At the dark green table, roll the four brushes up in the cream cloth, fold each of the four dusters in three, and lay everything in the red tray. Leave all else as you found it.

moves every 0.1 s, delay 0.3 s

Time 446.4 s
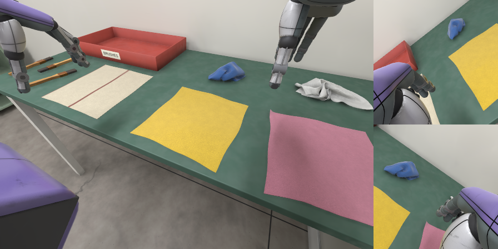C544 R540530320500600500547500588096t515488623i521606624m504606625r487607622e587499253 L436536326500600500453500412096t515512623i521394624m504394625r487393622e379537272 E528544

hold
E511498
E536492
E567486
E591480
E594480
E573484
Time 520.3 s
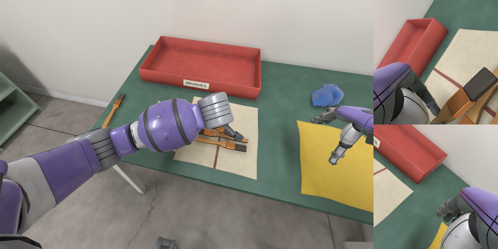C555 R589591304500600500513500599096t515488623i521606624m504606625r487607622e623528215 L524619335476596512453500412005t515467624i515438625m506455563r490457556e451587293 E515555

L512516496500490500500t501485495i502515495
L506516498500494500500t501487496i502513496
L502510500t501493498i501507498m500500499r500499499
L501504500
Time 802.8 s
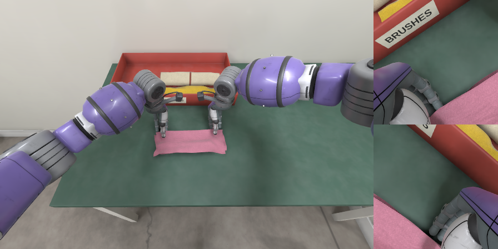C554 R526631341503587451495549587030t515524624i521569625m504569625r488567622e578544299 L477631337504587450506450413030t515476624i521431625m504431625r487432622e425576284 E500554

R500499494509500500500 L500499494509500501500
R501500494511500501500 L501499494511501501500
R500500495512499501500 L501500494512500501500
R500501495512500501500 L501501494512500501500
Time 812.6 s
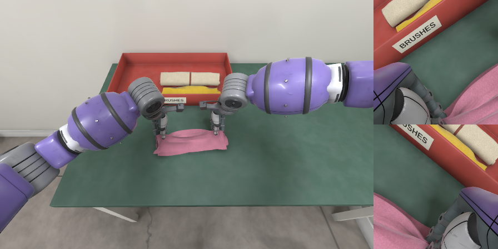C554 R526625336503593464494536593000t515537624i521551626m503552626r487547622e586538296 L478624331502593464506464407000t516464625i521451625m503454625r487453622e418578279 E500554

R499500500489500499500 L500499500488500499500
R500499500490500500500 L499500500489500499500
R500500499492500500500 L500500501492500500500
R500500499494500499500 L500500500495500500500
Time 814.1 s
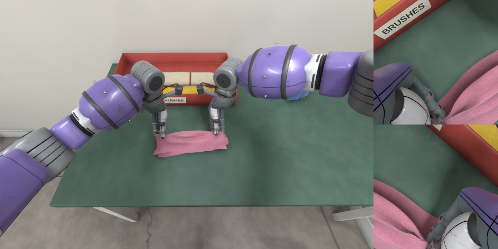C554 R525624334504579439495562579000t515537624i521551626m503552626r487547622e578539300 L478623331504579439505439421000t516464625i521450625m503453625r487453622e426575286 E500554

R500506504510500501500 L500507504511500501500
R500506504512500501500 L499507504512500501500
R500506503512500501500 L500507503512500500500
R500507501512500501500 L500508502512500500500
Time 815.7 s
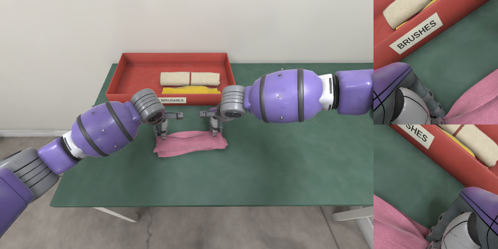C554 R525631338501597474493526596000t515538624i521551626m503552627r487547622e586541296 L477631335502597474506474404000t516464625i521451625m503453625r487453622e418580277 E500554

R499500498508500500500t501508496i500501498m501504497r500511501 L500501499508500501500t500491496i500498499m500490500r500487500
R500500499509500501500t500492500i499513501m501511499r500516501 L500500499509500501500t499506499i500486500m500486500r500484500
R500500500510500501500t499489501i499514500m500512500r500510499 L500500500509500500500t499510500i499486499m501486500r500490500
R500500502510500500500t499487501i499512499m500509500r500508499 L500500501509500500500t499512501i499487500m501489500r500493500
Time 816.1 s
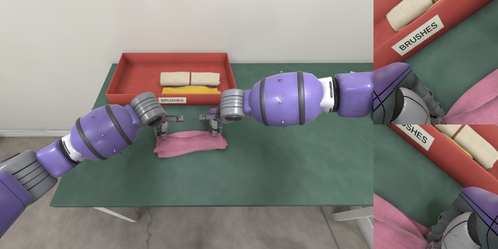C554 R525631338502598481494519598000t516539624i522552626m504555626r487552622e587543295 L477631335501598481507481402000t516463624i521449626m503449625r487448622e417581275 E500554

R500500503510500500500t500495500i500504499m500503500 L500500503510500501500t499505500i500495500m501494500r500496500
R500500503509500501500t500499500r500503500 L500500503510500501500t500501500m500498500
R500500503508500501500e502504498 L500500503509500501500
R499500503507500501500 L500500504507500500500
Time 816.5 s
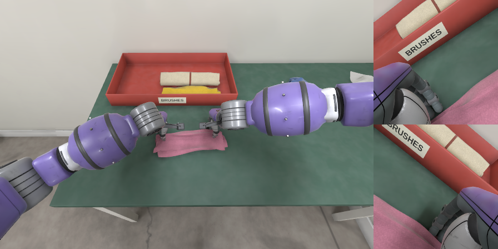C554 R525631339501600493493507600023t515528624i521566625m504566625r487564621e588545293 L477631336501600493507493400023t515472624i521434625m504435625r487436622e415582273 E500554

R499500504507500501500 L500500505506500500500
R500500505505500500500 L500500505505500500500
R500500507503500500500 L500501506
R499500508 L499500507
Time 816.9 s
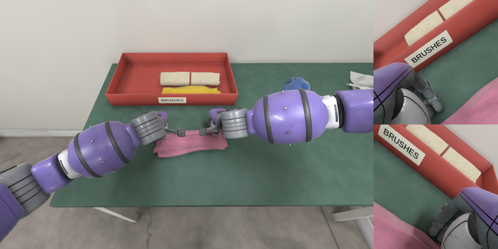C554 R525631341500600506493494600023t515528624i521566625m504566625r487566622e590547292 L477631338500600506507506400023t515472624i521434625m504434625r487434622e414583270 E500554

R499501509 L499500509
R499500509 L500500510e502496506
R500500510 L500499510e502496507
R500498510 L499498509
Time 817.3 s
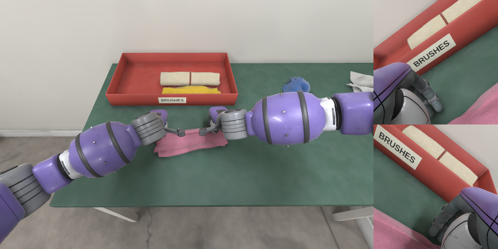C554 R525631344500600509493491599023t515528624i521566625m504566625r487566622e589548292 L477631341500600508507508401023t515472624i521434625m504434625r487434622e415583270 E500554

R499497509498500500500 L499497508499500500500
R499492508496500500500 L499492508497500500500
R500488505494500499500 L499488506494500500500
R500484502494500499500 L500485502493500500500
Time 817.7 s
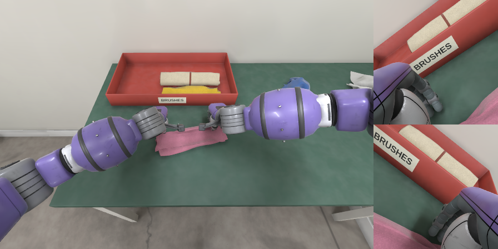C554 R525631348500600508493492599023t515528624i521566625m504566625r487566622e588548293 L477631344500600508507508401023t515472624i521434625m504434625r487434622e416582272 E500554

R500482498e502483503 L501482498
R501482494498500500500 L501482494
R501485493 L500484494
R500489495 L500489495
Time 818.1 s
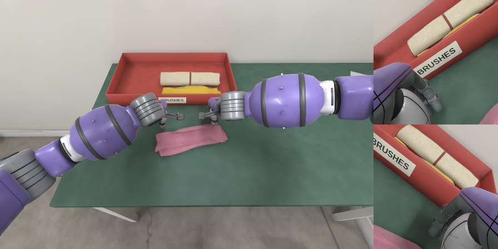C554 R524626349501600501493499600023t515528624i521566625m504566625r487566622e587543294 L477626346500600500507500400023t515472624i521434625m504434625r487434622e417580276 E500554

R500495498 L500495498
R500497500
hold
hold
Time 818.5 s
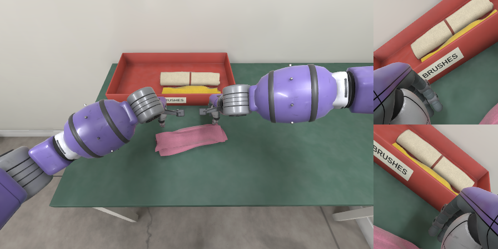C554 R525620347500600500493500600023t515528624i521566625m504566625r487566622e589538294 L477620344500600500507500400023t515472624i521434625m504434625r487434622e415578277 E500554

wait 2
R501501498 L500500496
R501502495500499500500 L500501492500499499500
R502503492 L500503487
R502505491500498500500 L501504485500498500500e496502495
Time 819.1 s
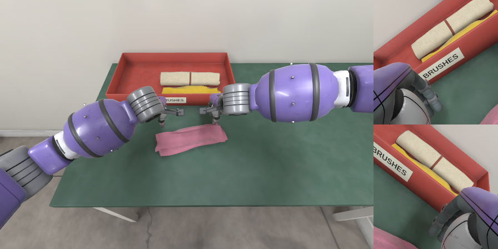C554 R525619347501600500493500600023t515528624i521566625m504566625r487566622e589538294 L477620343500600500507500400023t515472624i521434625m504434625r487434622e415578277 E500554

R502506491 L502506484
R502508491500498500500 L501507485499498500500
R502509492500498501500 L501509486499498500500
R502511492500498501500 L501510487500498500500
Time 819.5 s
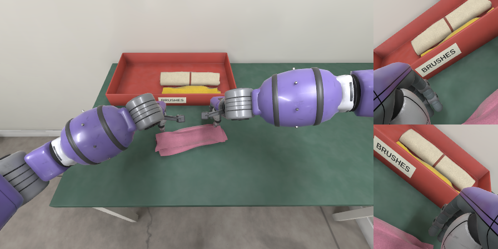C554 R525621343501600500491500600023t515528624i521566625m504566625r487566622e591540293 L477621337500600500509500400023t515472624i521434625m504434625r487434622e414579274 E500554

R501513492 L501513488
R500514493500499500500e499506499 L500514491500499500500
R500514495 L500515493
R501513497 L500513496
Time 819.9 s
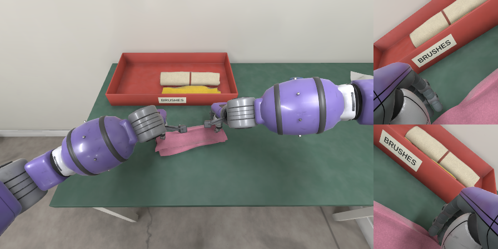C554 R526625340500600500489500599023t515528624i521566625m504566625r487566622e592541291 L478625332500600500511500401023t515472624i521434625m504434625r487434622e413581272 E500554

R501511498 L501510497
R500507499 L501507499
R500503499 L500503500
hold
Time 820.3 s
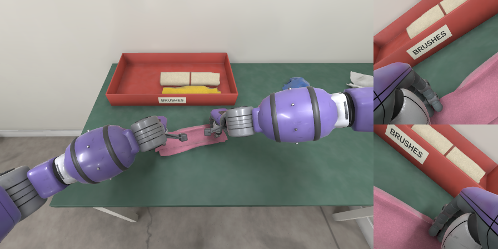C554 R526631338500600500488500599023t515528624i521566625m504566625r487566622e591545291 L478631330500600500512500401023t515472624i521434625m504434625r487434622e414584268 E500554

Lt500496500i500501500r500504500
R500500500 Lt500492498i500504499m500501500
Lt501488497i500506498m500503499r500504500
R500501500 L500501500t500503501i500499501m500500501r500497500
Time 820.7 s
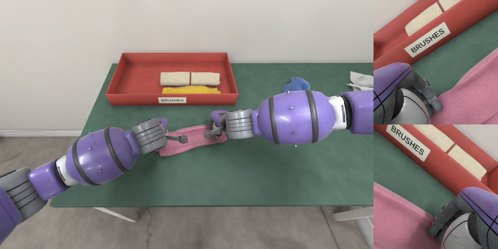C554 R526632338500600500488500599023t515528624i521566625m504566625r487566622e591546291 L478632330500600500512500401022t515471624i521434625m504434625r487435622e414584268 E500554

hold
R500500500 L500500500m500499501
Li500499500
hold
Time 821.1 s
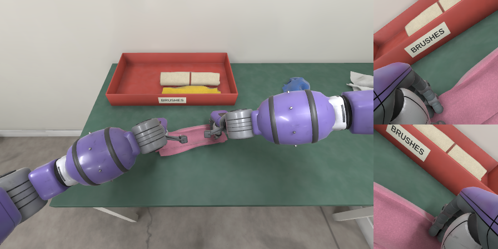C554 R526632338500600500488500599023t515528624i521566625m504565625r487566622e591546291 L478632330500600500512500401019t515469624i521436625m504435625r487435622e414584268 E500554

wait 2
R500496500500501500500 L500495500500501500500
R500491500500502500500m501500500 L500491500500502500500
R500486502498503500500 L500486502498502500500
R500483504495503499500m500499500 L500483504495502500500
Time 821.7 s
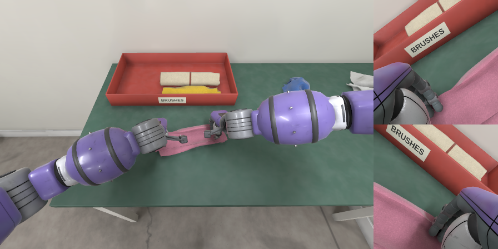C554 R526631338500600500489500599023t515528624i521566625m504566625r487566622e592546291 L478631329500600500511500401022t515471625i521435625m504434626r487434622e414584268 E500554

R499483509494502499500m499500500 L500483509494502500500
R499485513494501499500 L499486512494502499500
R499488515494501500500 L499489514494501499500
R499490514495501500500 L499491514495500499500
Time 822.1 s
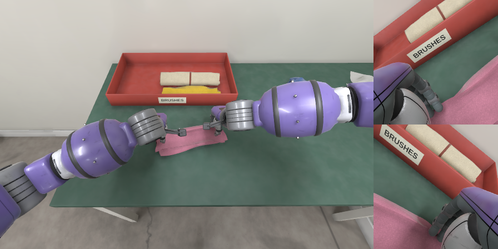C554 R526625339501600495492505600023t515528624i521566625m504565625r487566622e591541292 L478625331500600495508495400022t515471625i521435625m504434626r487434622e414581272 E500554

R499494510496500500500e492491506 L500494511496500500500
R499496508 L500496507497501500500
R500499504499500500500 L499498504
R500500501
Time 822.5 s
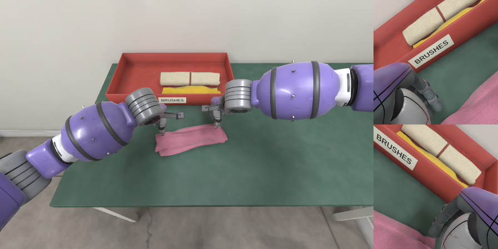C554 R526621344501599487493513599023t515528624i521566625m504565625r487566622e588537295 L477621336501599487507487401022t515471625i521435625m504434626r487434622e415579276 E500554

L500500500
hold
hold
hold
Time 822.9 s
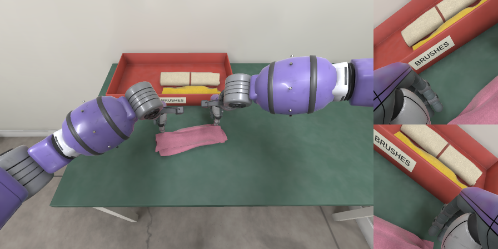C554 R526621346501599486493514599023t515528624i521566625m504565625r487566622e588537295 L477621337501599486506486401022t515471625i521435625m504434626r487434622e416578277 E500554

hold
L500500499
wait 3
R500502496501499500500 L500502497502499501500
R500505492503499500500 L501505492504498501500
R501509488506498500500 L501508488506498500500
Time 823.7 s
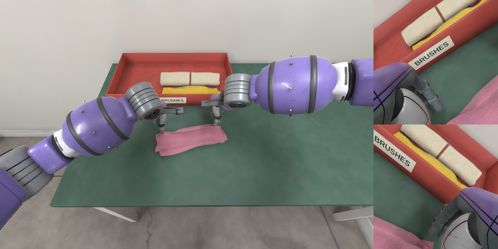C554 R526621346501599486493514599023t515528624i521566625m504565625r487566622e588537295 L477621337501599486506486401022t515471625i521435625m504434626r487434622e416578277 E500554

R501511486507497500500 L501511487507497500500
R500514486507497501500 L501515488507497501500
R500515489507497501500 L502516489507497501500e498508489
R501515493 L501516493
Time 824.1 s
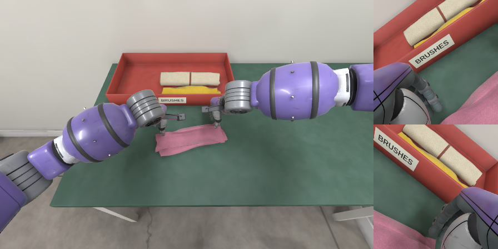C554 R526623343501600491492509599023t515528624i521566625m504565625r487566622e589539294 L478622335501600491508491401022t515471625i521435625m504434626r487434622e415580274 E500554

R501515495 L500515496
R500512498e497505501 L499512498
R500508499 L500508498
hold
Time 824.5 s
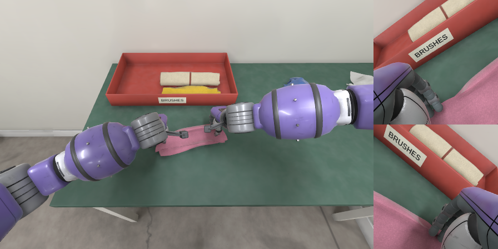C554 R526629339500600500488500599023t515528624i521566625m504565625r487566622e592544291 L478629331500600500512500401022t515471625i521435625m504434626r487434622e414583270 E500554

L500501500
hold
R500501500
Rm501500500
